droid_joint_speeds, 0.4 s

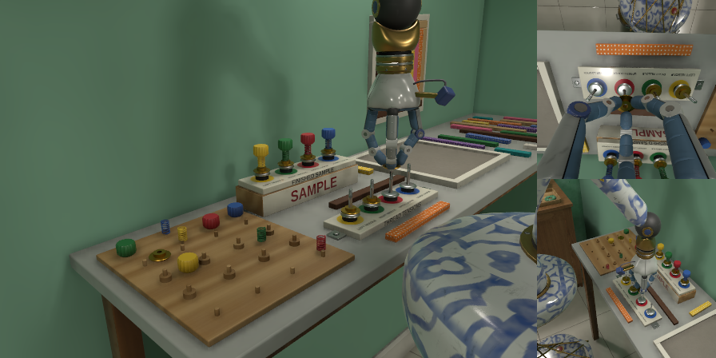R joints 4 24 -15 117 8 41 -96, 442 -117 89, -1 0 -100, 31 95 -1, 17, tips 0 -16 145, 14 8 146, -15 8 146. Torso joints 529. Base. Camera -80 468 314, 80 -51 -32, -54 -84 -4

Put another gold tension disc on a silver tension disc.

[0.02, 0.01, 0.00, -0.01, 0.00, 0.00, -0.01, 0.98, 0.000, 0.000, 0.000, 0.000, 0.000, 0.000, 0.000, 0.000, 0.000, 0.000, 0.000, 0.000, 0.000]
